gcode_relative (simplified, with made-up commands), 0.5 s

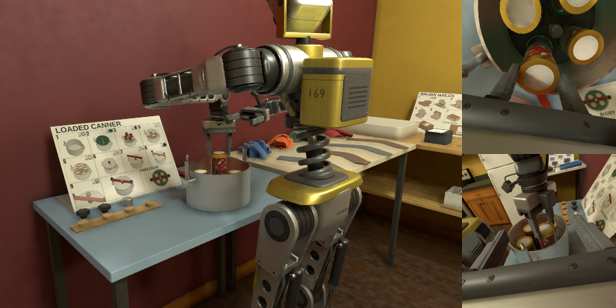R 417 -149 261, -17 98 -13, 98 18 0, 99. L 392 -8 161, 0 0 -100, 52 86 0, 59. Base. Camera -543 821 469, 70 -67 -24, -69 -73 0

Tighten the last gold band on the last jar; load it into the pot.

T2 G91 G1 X-0.5 Y0.0 Z-30.7 A0.0 B0.1 C2.7 S48.6
